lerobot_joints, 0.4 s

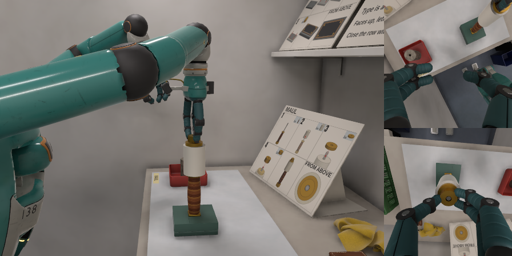R joints 124 18 -67 57 98 -103 -29, 508 102 1059, 0 0 -100, -12 99 0, 21, tips 0 -20 145, 12 19 146, -12 18 147. L joints 111 104 -60 119 114 -89 108, 417 308 1115, 26 -15 -95, -47 -88 1, 50, tips 0 34 131, 12 -33 132, -12 -33 132. Torso joints 432. Base. Camera 414 -742 1247, 10 97 -20, 99 -10 0
{"right_j1.pos": 124.4, "right_j2.pos": 18.0, "right_j3.pos": -67.2, "right_j4.pos": 56.9, "right_j5.pos": 98.3, "right_j6.pos": -102.6, "right_j7.pos": -29.0, "right_grip.pos": 17, "right_thumb_x.pos": 0.0, "right_thumb_y.pos": -19.7, "right_thumb_z.pos": 145.1, "right_index_x.pos": 11.5, "right_index_y.pos": 19.0, "right_index_z.pos": 146.3, "right_middle_x.pos": -11.5, "right_middle_y.pos": 17.6, "right_middle_z.pos": 146.5, "left_j1.pos": 110.5, "left_j2.pos": 103.8, "left_j3.pos": -60.2, "left_j4.pos": 119.0, "left_j5.pos": 114.3, "left_j6.pos": -88.8, "left_j7.pos": 108.1, "left_grip.pos": 39, "left_thumb_x.pos": 0.0, "left_thumb_y.pos": 33.9, "left_thumb_z.pos": 130.9, "left_index_x.pos": 11.5, "left_index_y.pos": -32.8, "left_index_z.pos": 131.7, "left_middle_x.pos": -11.5, "left_middle_y.pos": -32.7, "left_middle_z.pos": 131.8, "t1.pos": 431.6, "forward.pos": 0.0, "left.pos": 0.0, "turn_left.pos": 0.0}

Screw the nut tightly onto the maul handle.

{"right_j1.pos": 125.3, "right_j2.pos": 18.6, "right_j3.pos": -69.6, "right_j4.pos": 57.0, "right_j5.pos": 100.8, "right_j6.pos": -101.1, "right_j7.pos": 25.4, "right_grip.pos": 5, "right_thumb_x.pos": 0.0, "right_thumb_y.pos": 1.2, "right_thumb_z.pos": 136.1, "right_index_x.pos": 11.5, "right_index_y.pos": 2.3, "right_index_z.pos": 140.4, "right_middle_x.pos": -11.5, "right_middle_y.pos": 1.9, "right_middle_z.pos": 140.6, "left_j1.pos": 110.4, "left_j2.pos": 103.8, "left_j3.pos": -60.3, "left_j4.pos": 119.1, "left_j5.pos": 114.2, "left_j6.pos": -88.7, "left_j7.pos": 108.1, "left_grip.pos": 39, "left_thumb_x.pos": 0.0, "left_thumb_y.pos": 33.8, "left_thumb_z.pos": 130.9, "left_index_x.pos": 11.5, "left_index_y.pos": -33.5, "left_index_z.pos": 131.7, "left_middle_x.pos": -11.5, "left_middle_y.pos": -32.7, "left_middle_z.pos": 131.7, "t1.pos": 432.0, "forward.pos": 0.0, "left.pos": 0.0, "turn_left.pos": 0.0}
